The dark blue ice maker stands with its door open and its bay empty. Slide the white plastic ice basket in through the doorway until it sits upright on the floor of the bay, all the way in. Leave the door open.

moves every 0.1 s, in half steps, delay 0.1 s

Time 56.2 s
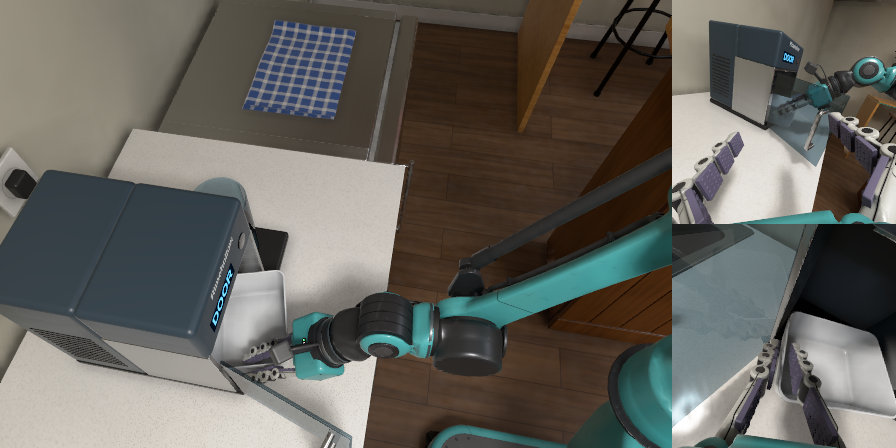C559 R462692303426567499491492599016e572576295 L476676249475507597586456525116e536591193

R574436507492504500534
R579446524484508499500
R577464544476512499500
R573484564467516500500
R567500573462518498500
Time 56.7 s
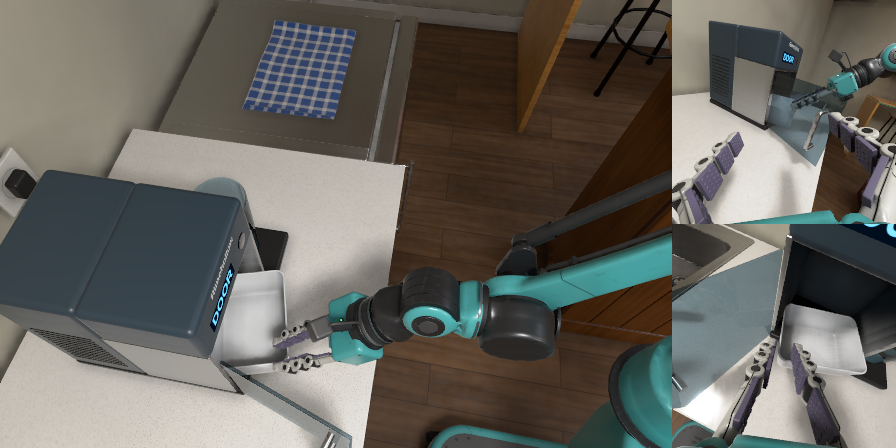C559 R477682306426567496495500600034e590568294 L477676249475507597586456525116e536591193

R557520571460520498500
R545540560458520498500
R530560545460518496500
R514570531462516496500
R488560518472514496500
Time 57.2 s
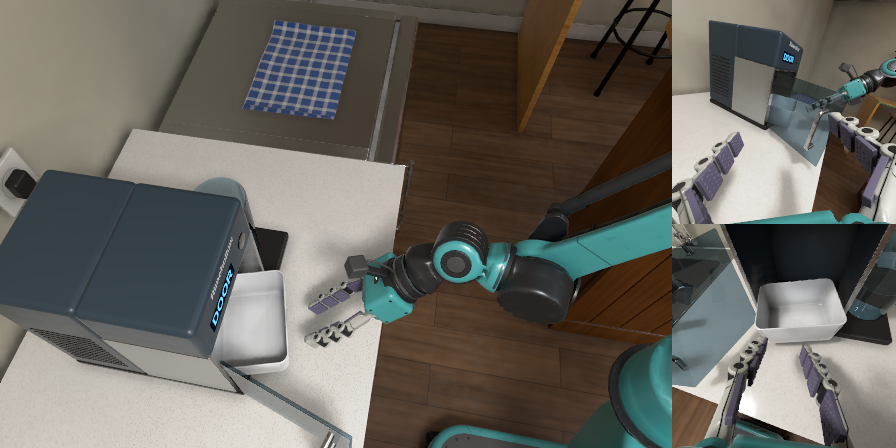C559 R488687319425565487508528596050e588570302 L477676249475507597586456525116e536591193

R464540507482510498500
R444520495492506500500
R433508487497504504500
R428502482500504508500
R425498479502506511500
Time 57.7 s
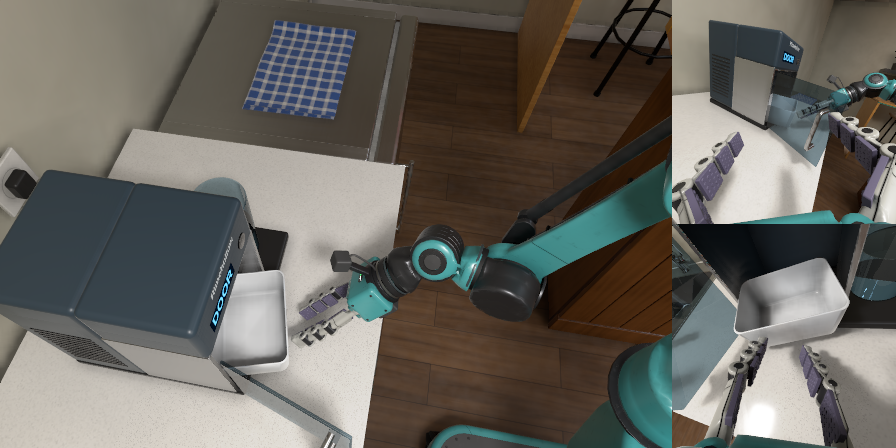C559 R480696320425563483514541590050e575577309 L476676249475507597586456525116e536591193

R422498484504506513500
R420498490503506515500
R424500501503506515500
R431500507501506515500
R445498507
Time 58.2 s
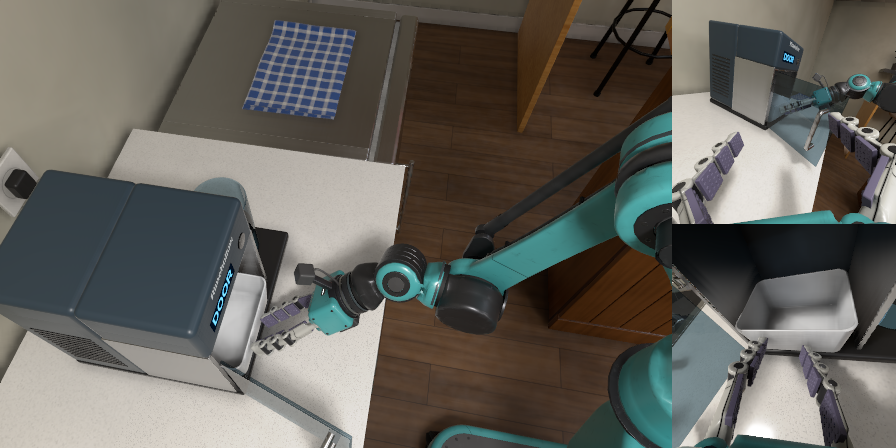C559 R464697318419557488515540590050e566583307 L476676249475507597586456525116e536591193

R460496506
R478496506
R491496502
hold
hold
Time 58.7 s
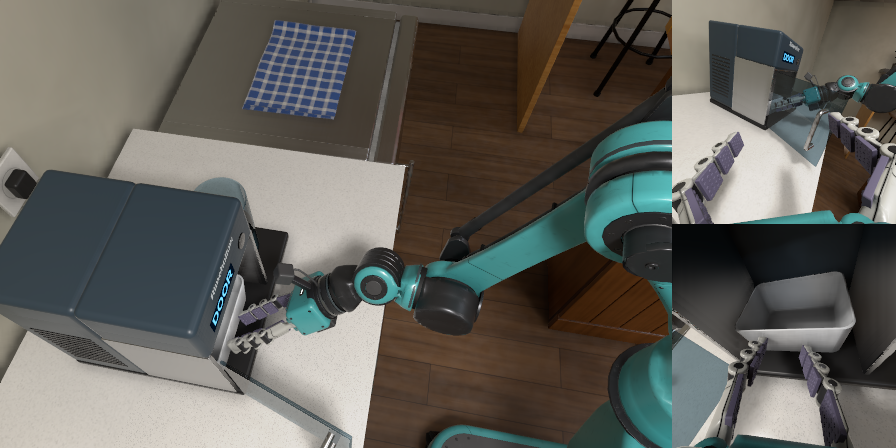C559 R456697319417554489514541590050e562586308 L477676249475507597586456525116e536591193

R520490502
R543480500
R576468499
R598460499
R610454502
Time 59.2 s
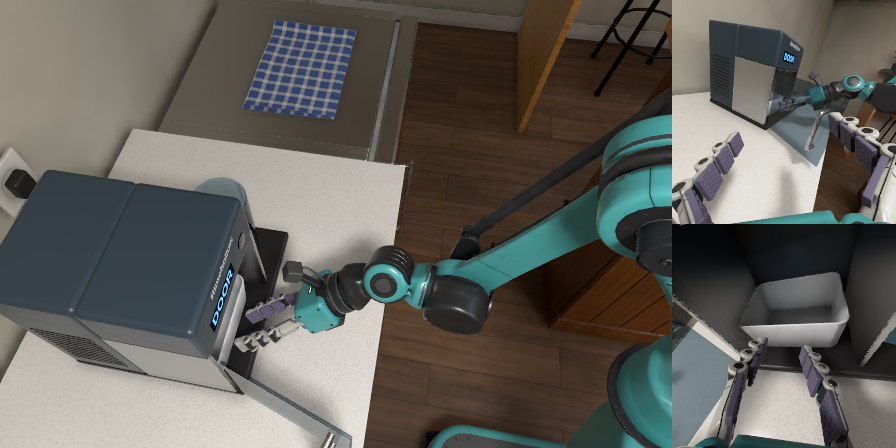C559 R461695319416554489515541590050e565583308 L476676249475507597586456525116e536591193

R609454506
R593460506
R573468504
R544480503
R522488500
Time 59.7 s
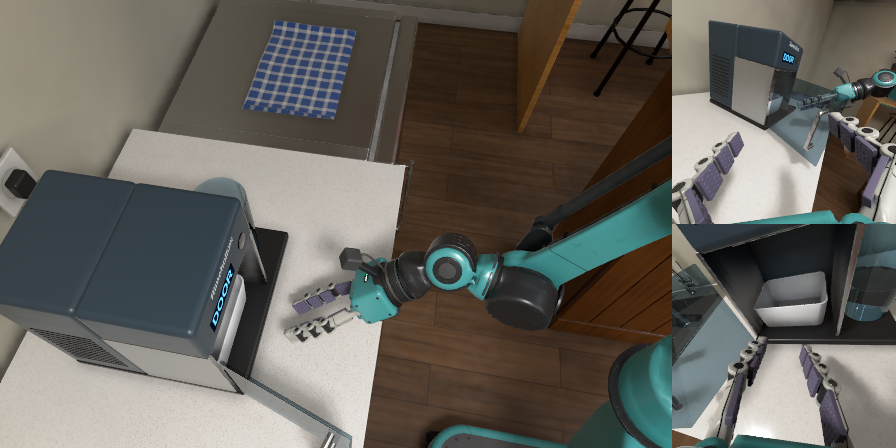C559 R481686320416554489514541590050e580574306 L477676249475507597586456525116e536591193

hold
hold
hold
hold
hold
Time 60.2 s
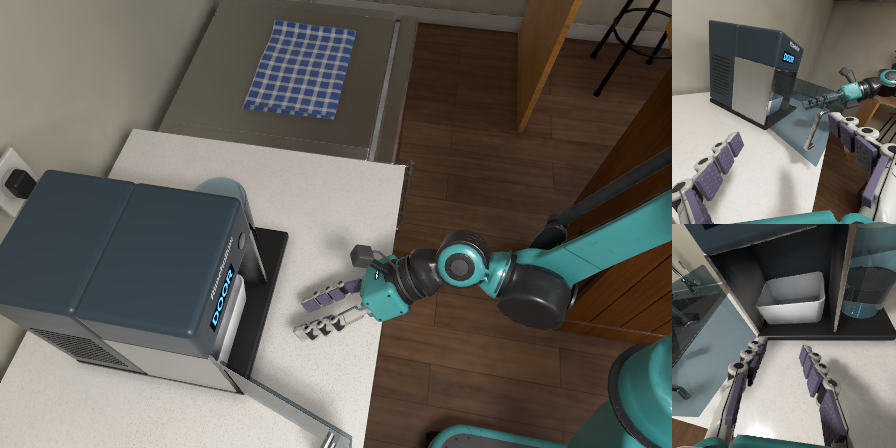C559 R484685320416554489514541590050e582573305 L476676249475507597586456525116e536591193

hold
hold
hold
hold
hold
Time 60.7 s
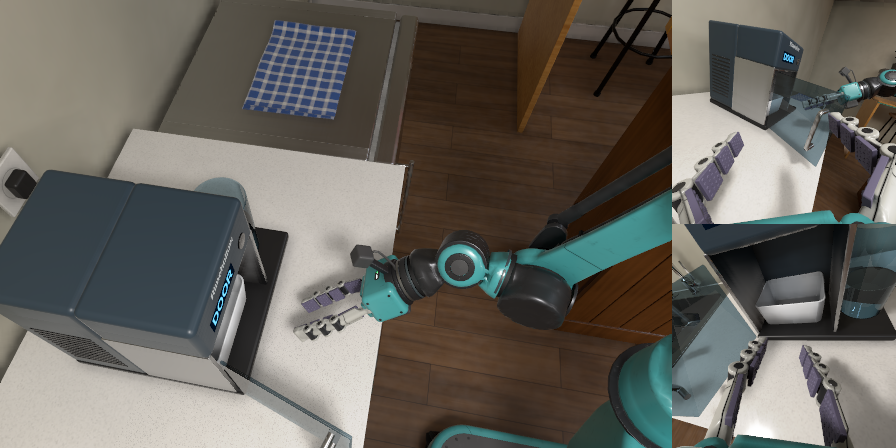C559 R484685320416554489514541590050e582573305 L476676249475507597586456525116e536591193

done
